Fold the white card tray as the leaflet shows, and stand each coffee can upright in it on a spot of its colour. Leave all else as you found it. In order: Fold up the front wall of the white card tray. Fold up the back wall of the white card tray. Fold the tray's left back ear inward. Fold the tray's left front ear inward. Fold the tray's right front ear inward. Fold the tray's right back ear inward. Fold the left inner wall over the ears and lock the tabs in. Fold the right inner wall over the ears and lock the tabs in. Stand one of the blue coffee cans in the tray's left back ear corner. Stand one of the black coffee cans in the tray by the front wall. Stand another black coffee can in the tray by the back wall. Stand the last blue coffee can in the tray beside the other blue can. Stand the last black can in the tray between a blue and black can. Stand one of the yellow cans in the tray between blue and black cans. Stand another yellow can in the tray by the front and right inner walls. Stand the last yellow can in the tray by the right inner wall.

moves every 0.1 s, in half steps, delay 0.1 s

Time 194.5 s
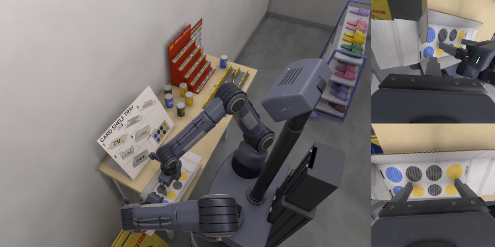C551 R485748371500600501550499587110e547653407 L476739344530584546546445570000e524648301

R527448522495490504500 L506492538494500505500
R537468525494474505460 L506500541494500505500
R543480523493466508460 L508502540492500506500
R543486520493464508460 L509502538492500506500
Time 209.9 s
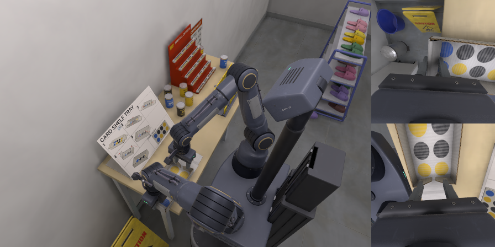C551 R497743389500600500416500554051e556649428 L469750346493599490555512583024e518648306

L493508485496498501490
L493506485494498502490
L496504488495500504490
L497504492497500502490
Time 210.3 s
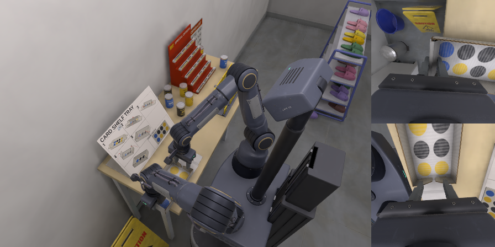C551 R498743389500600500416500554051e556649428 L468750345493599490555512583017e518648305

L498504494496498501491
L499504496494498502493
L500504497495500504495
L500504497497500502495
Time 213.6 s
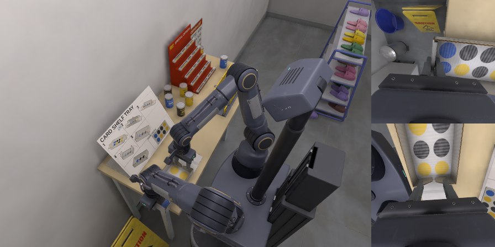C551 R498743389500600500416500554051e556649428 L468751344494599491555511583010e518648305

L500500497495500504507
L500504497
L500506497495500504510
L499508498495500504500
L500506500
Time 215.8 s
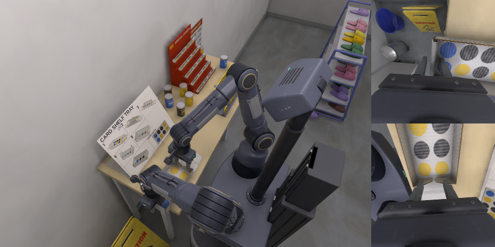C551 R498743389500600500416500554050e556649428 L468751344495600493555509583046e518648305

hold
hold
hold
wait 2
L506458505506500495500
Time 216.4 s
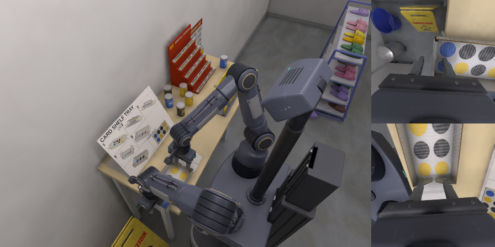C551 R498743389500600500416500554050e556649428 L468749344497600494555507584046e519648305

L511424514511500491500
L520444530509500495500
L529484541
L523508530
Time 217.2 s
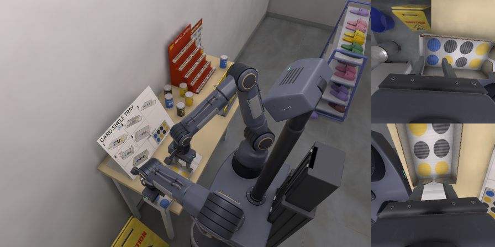C551 R498743389500600500416500554050e556649428 L473742351500600500555500584046e522648302

hold
R503486500 L502490499
R504468502500502500460 L503476500503500498460
R509472508500514500460 L509480511512500493460
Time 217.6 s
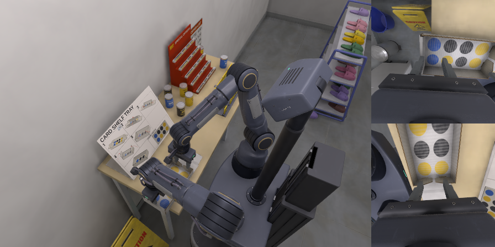C551 R498739389500600500417500556051e557649428 L473739352501600502555498584046e523648301

R513490517500528500460 L516498521522500486460
R514500522500534500500 L518518527525500483500
R516502521500534500500 L520534530523500485500
R516502521500536500500 L520548530517500489466
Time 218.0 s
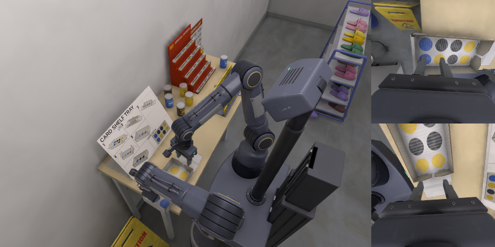C551 R501739394500600500434500575044e562648429 L476745357513597519553477582012e521648303

R516502521500536500500 L520554525511500494500
R515502523500534500463 L512544516
R517500522500534500500 L506532505
R517502522500534500500 L503516500
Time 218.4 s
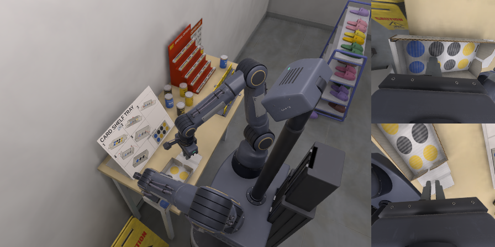C551 R503740398500600500453500588011e566647430 L478753360514597521553474581000e516648307

R516502521500534500500
R513504520500534500500
R515504519501534502500
R515508519500534500500
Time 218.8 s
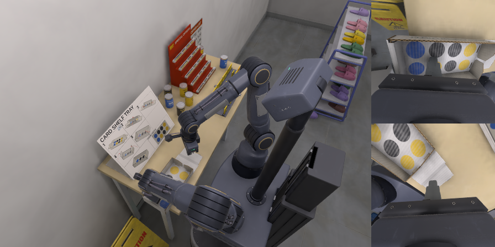C551 R507741403500600500480500598000e570646431 L478753360514597522553474581000e516648307

R515510519500534500500
R512510519502536499500
R513510517502534499500
R513514517503534500500
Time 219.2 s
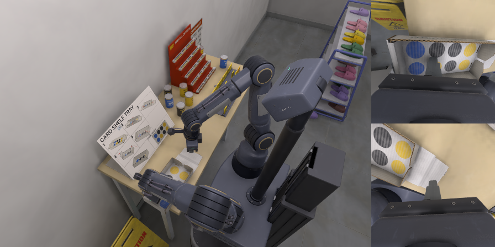C551 R509743407501600501504499600000e572646432 L478753360514597522553474581000e516648307

R512516516503534500500
R512516516500534500500
R512516516500534500500
R512518516503534500500
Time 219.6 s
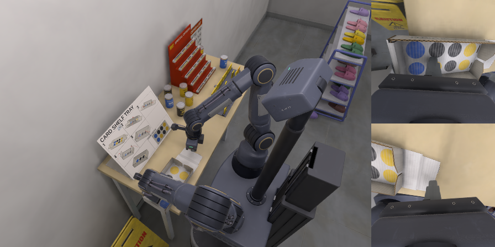C551 R511747411501600502532498595000e573645431 L478753360514597522553474581000e516648307

R512518516503534500500
R512518516502534499500
R511516514502532499500
R507510510502520499500
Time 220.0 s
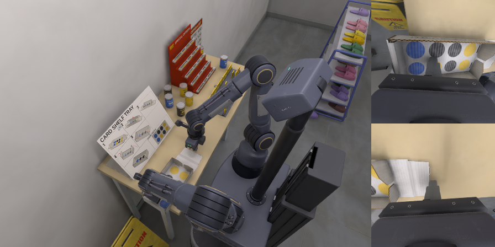C551 R514751414502600503554496584000e572645431 L478753360514597522553474581000e516648307

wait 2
R502498499
R502500499
R500510497
R496518495503498500500
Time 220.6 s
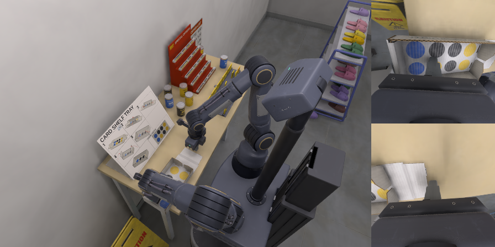C551 R514752414502600503555496583000e571645431 L478753360514597522553474581000e516648307

R494512492
R493502488
R495494491
R497486492495500504500
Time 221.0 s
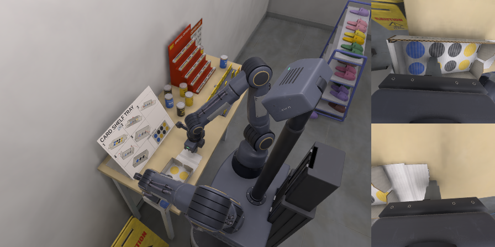C551 R513754412503600505554495584000e569646429 L478753360514597521553474581000e516648307

R497474492486500508500
R497466492478500514500
R495464491475500517500
R494466489473500518500
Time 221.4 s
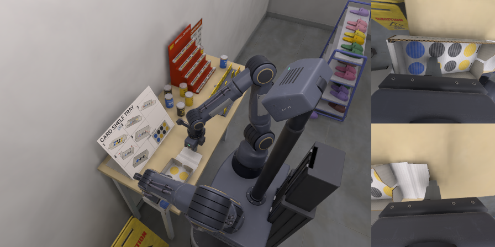C551 R512748411494599491554510583000e577645434 L478753360514597521553475581000e516648307

R493468488473500518500
R491468485472500519500
R490470480473500518500
R489472479473500518500
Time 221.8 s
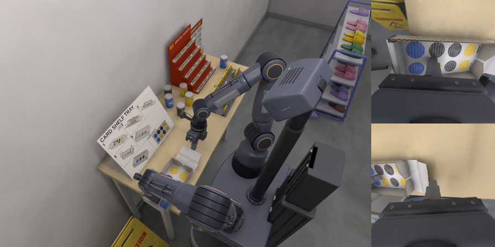C551 R510741408481594472551534579000e587646438 L478753360514597521553475581000e516648307

R486474475475500517500
R485476474477500515500
R489484483485500509500
hold
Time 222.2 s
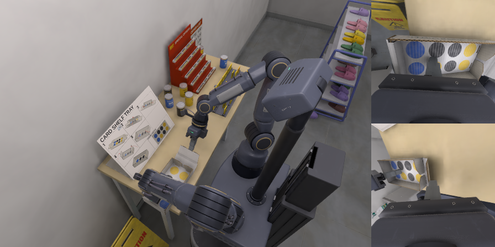C551 R507736403472586457547551572000e590646439 L478753360514597521553475581000e516648307

hold
hold
R507492510
R516488521
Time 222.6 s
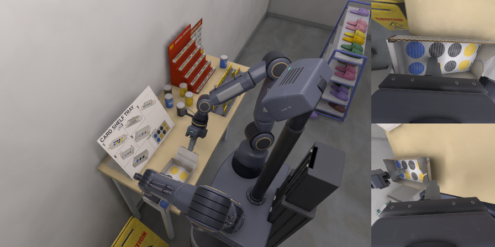C551 R507736404472586457547551572000e591647440 L478753360514597521553475581000e516648307

R520504530
R523532530
R523554533498500501500
R522564531
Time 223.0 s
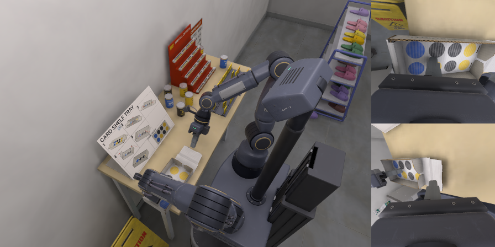C551 R512742411472585456547552571000e592647440 L478753360514597521553474581000e516648307

R517560522498500501500
R509548511
R501526502
R495508491498500501500
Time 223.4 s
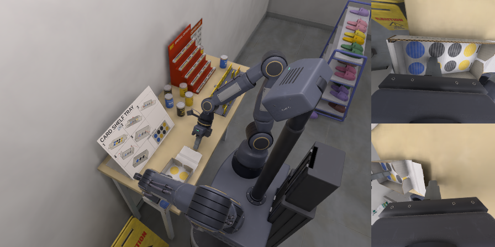C551 R514752414471585456547553571000e586647442 L478753360514597521553475581000e516648307

R490498480495500504500
R486490475490500507500
R483474475484500512500
R483462475481500512500
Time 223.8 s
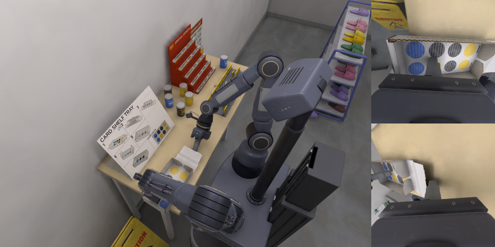C551 R510749409467580449543560567000e585647442 L478753360514597521553474581000e516648307

R486464478486500508500
R489472479492500506540
R492488483497500502500
R492496483500500500500
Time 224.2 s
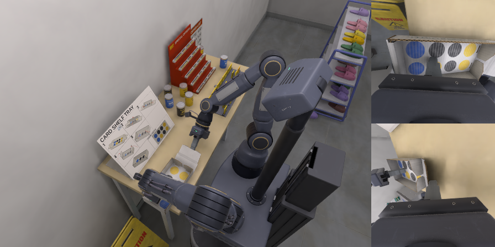C551 R508744405463575444541567562000e587647442 L478753360514597521553475581000e516648307

R489492479505500496500
R484484472512500493500
R479478466514500492500
R479478466512500493500
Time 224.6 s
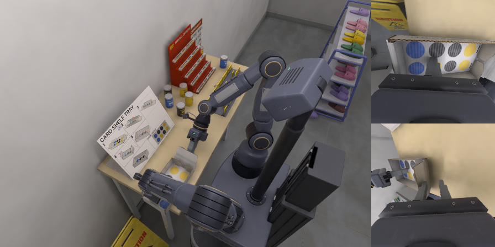C551 R504741399467580450544560567040e584647440 L478753360514597521553475581000e516648307

R487484480
hold
hold
hold
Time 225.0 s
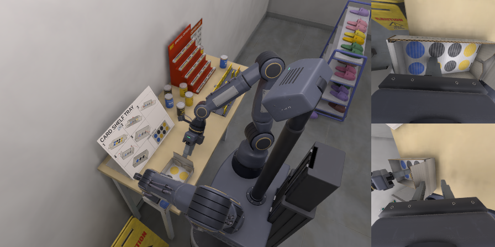C551 R502739397468582452545557569040e583646439 L478753360514597521553474581000e516648307

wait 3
R500500500
hold
hold
R489502479
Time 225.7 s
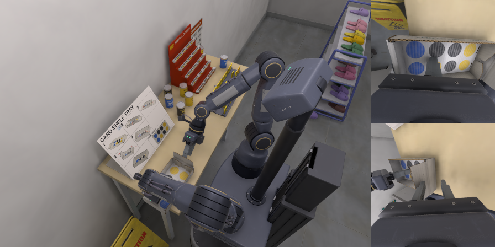C551 R502739396468582452545558568040e583646439 L478753360514597521553474581000e516648307

R477504460502500499500e463496481
R476512458506500495500
R480518465510500493500
R486518475517500487500
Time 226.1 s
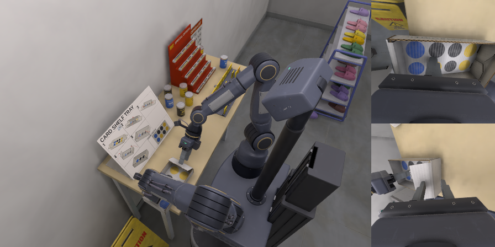C551 R497742389472586457547552572040e574646434 L478753360514597521553475581000e516648307

R492516486527500482500
R497514492531500481500
R499514496531500481500
R500514497531500478500
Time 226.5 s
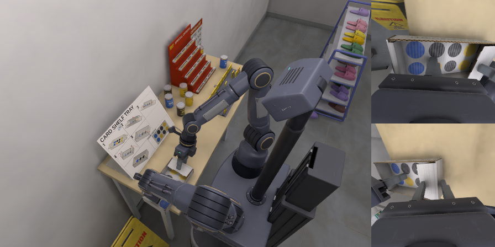C551 R496745387483595474552530580040e567645424 L478753360514597521553474581000e516648307

R500514497531500478500
R500516500533500480500
R501518502531500481495
R505518504525500483500
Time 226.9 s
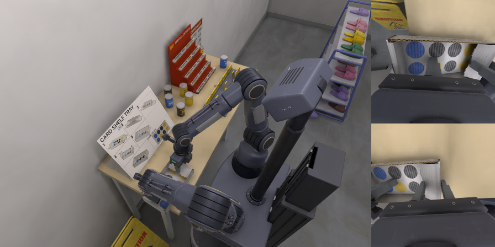C551 R496748387498600497555504584040e559647412 L478753360514597522553474581000e516648307

R506516508520500487491
R509516511517500489500
R510516513515500491486
R509516511508500494500
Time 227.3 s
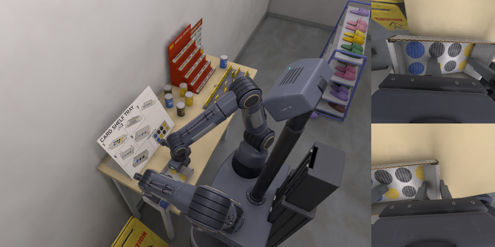C551 R497750389507599510555488583026e554649406 L478753360514597521553474581000e516648307

R508512507503500498490
R509510511502500499490
R509508511502500499490
R509506511503500498490
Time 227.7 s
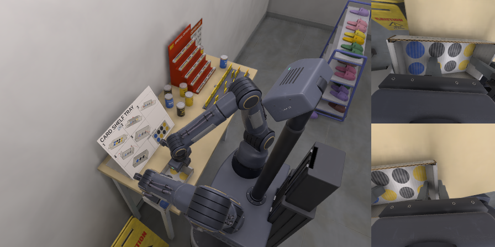C551 R497750389506599510554489583020e555649406 L478753360514597522553474581000e516648307

R509504511505500496490
R507504510505500496490
R508506507505500496491
R506506505505500496493
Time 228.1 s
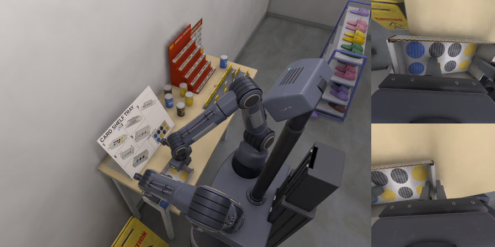C551 R498750390506599510555489583012e555649407 L478753360514597522553474581000e516648307

R505506504505500496494
R504506502503500498495
R504506502503500498497
R504510502
R504512502
R504516502503500498503
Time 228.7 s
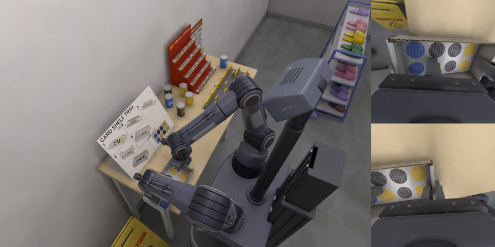C551 R498750390507599510555488583010e555649407 L478753360514597521553474581000e516648307

R504518502
R501508502
hold
hold
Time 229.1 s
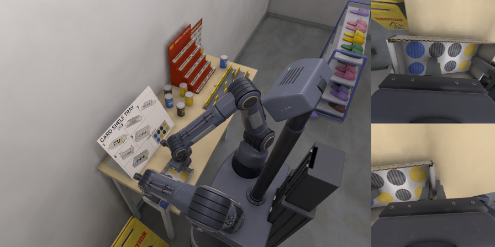C551 R498753390508599511555486583014e554650406 L478753360514597522553474581000e516648307

R501498502500500500504
hold
R503494500498500501528
R503488500494500505500
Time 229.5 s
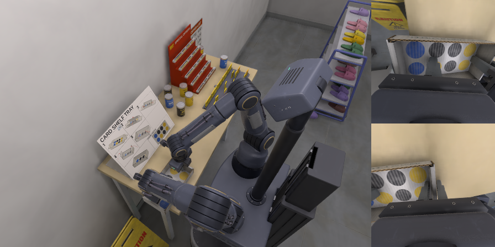C551 R498753390508599511555486583024e554649406 L478753360514597522553474581000e516648307

R502484499490500507500
R501488502492500506500
R501496502
hold
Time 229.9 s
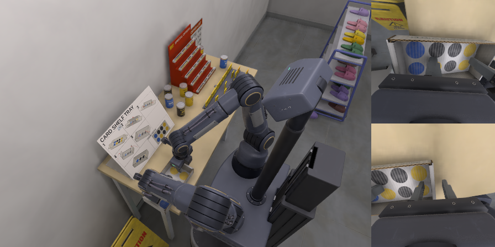C551 R498750390503600506555493583046e557648409 L478753360514597522553474581000e516648307

hold
R499458496492500503500
R493424488488500507500
R484446472492500506500
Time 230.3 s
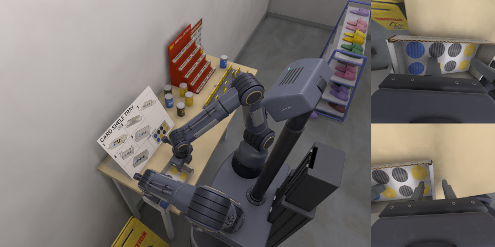C551 R497744390502600502555497583046e561646413 L478753360514597522553474581000e516648307

R476484458
R481508469
R494516489
R502516499498500501500
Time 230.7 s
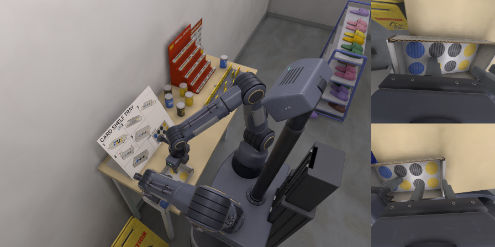C551 R493742383500600501555499584046e558648409 L478753360514597522553474581000e516648307

R503512500
R503510500
hold
hold
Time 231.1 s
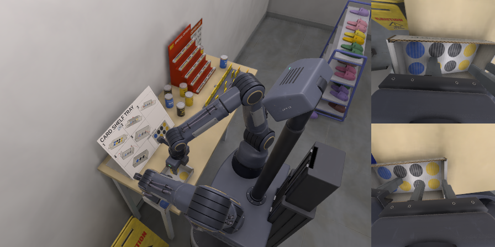C551 R493742383500600500555500584046e558648409 L478753360514597522553474581000e516648307

R504494502 L503486500
R503482500 L502466499
R494486489 L495450486
R490502480 L486444473500500500540
